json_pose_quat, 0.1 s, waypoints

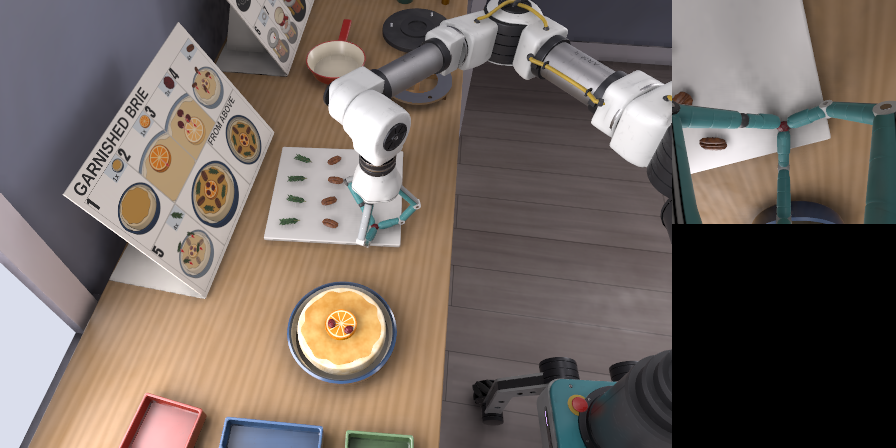R 556 -242 -13, 0 0 -100, -66 75 0, 10, tips 0 -12 166, 10 5 167, -10 5 167. Camera 548 341 841, 8 -58 -81, -100 -8 -5
{"arm": {"position": [0.556, -0.242, -0.013], "rotation": [0.001, -0.354, 0.935, 0.000], "gripper": 0.010, "thumb": [0.000, -0.012, 0.166], "index": [0.010, 0.005, 0.167], "middle": [-0.010, 0.005, 0.167]}}

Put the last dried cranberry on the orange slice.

{"arm": {"position": [0.555, -0.242, 0.018], "rotation": [0.001, -0.354, 0.935, 0.001], "gripper": 0.000, "thumb": [0.000, -0.009, 0.165], "index": [0.005, 0.003, 0.165], "middle": [-0.005, 0.003, 0.165]}}
